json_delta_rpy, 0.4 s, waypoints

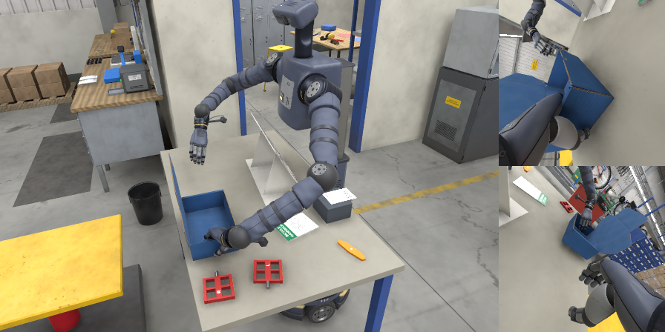R 492 -106 954, 18 5 -98, 21 97 9, 52, tips 15 13 124, 21 80 126, 4 80 125, -12 81 121, -28 83 109. L 537 376 840, 44 -15 -89, 7 99 -14, 5, tips 15 -37 124, 21 -57 125, 4 -57 125, -12 -58 121, -27 -58 109. Base. Camera 634 1272 1720, -22 -83 -51, -96 28 -5

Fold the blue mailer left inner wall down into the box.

{"right": {"position": {"x": 0.2, "y": 0.3, "z": -0.8}, "rotation": {"roll": -0.1, "pitch": 0.0, "yaw": 0.0}, "thumb": {"thumb_x": 0.1, "thumb_y": -0.3, "thumb_z": 0.0}, "index": {"index_x": 0.0, "index_y": 0.6, "index_z": -0.3}, "middle": {"middle_x": 0.0, "middle_y": 0.8, "middle_z": -0.2}, "ring": {"ring_x": 0.3, "ring_y": 1.2, "ring_z": -0.1}, "little": {"little_x": 0.0, "little_y": -0.1, "little_z": 0.2}}, "left": {"position": {"x": 1.8, "y": 6.1, "z": -2.1}, "rotation": {"roll": 0.1, "pitch": -0.6, "yaw": -0.1}, "grip": 0.00, "thumb": {"thumb_x": -1.0, "thumb_y": -10.9, "thumb_z": -4.0}, "index": {"index_x": -0.4, "index_y": 7.3, "index_z": -2.5}, "middle": {"middle_x": 0.2, "middle_y": 3.4, "middle_z": -1.8}, "ring": {"ring_x": 0.6, "ring_y": 2.0, "ring_z": -1.1}, "little": {"little_x": 0.0, "little_y": 0.0, "little_z": -0.1}}}
